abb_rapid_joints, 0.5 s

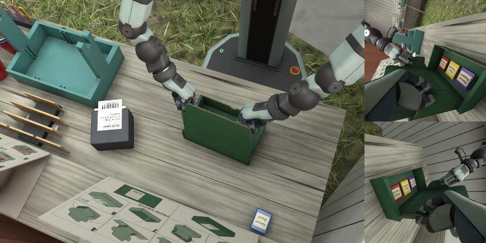R joints 129 -5 -10 104 -48 1 -90, 525 -93 153, 43 1 -90, -2 100 0, 0, tips 12 32 104, 20 40 104, 5 50 104, -8 35 47. L joints 126 27 24 105 -7 -11 -112, 530 103 158, 44 -2 -90, 6 100 0, 0, tips 15 -30 104, 20 -42 105, 4 -40 102, -8 -36 47. Torso joints 718. Base. Camera 880 149 1111, -30 -22 -93, -36 93 -10
T_ROB_R: MoveAbsJ [129.4,-4.7,-10.0,104.4,-48.2,1.0,-89.6], vmax, fine, tool0;
T_ROB_R: g_MoveTo 0.3;
T_ROB_R: Set_thumb [11.6,31.7,103.9];
T_ROB_R: Set_index [19.8,39.6,104.4];
T_ROB_R: Set_middle [4.8,49.7,103.8];
T_ROB_R: Set_ring [-8.5,35.3,47.4];
T_ROB_L: MoveAbsJ [126.3,27.1,23.6,105.4,-7.4,-10.6,-111.5], vmax, fine, tool0;
T_ROB_L: g_MoveTo 0.0;
T_ROB_L: Set_thumb [15.0,-29.8,104.3];
T_ROB_L: Set_index [19.8,-42.0,104.7];
T_ROB_L: Set_middle [4.5,-40.0,101.6];
T_ROB_L: Set_ring [-8.3,-35.7,47.2];
Set_torso [718.3];
Set_base [0.0,0.0,0.0];

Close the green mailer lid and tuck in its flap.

T_ROB_R: MoveAbsJ [131.6,-7.5,-6.6,112.5,-41.9,16.4,-83.2], vmax, fine, tool0;
T_ROB_R: g_MoveTo 0.0;
T_ROB_R: Set_thumb [14.9,46.8,98.3];
T_ROB_R: Set_index [17.7,33.8,101.8];
T_ROB_R: Set_middle [4.5,46.0,102.3];
T_ROB_R: Set_ring [-8.5,35.3,47.3];
T_ROB_L: MoveAbsJ [126.4,27.0,25.1,113.1,-5.4,7.0,-104.3], vmax, fine, tool0;
T_ROB_L: Set_thumb [13.0,-45.4,98.3];
T_ROB_L: Set_index [17.7,-34.7,101.1];
T_ROB_L: Set_middle [4.5,-39.7,101.4];
T_ROB_L: Set_ring [-8.3,-35.3,47.2];
Set_base [-0.1,0.0,0.0];
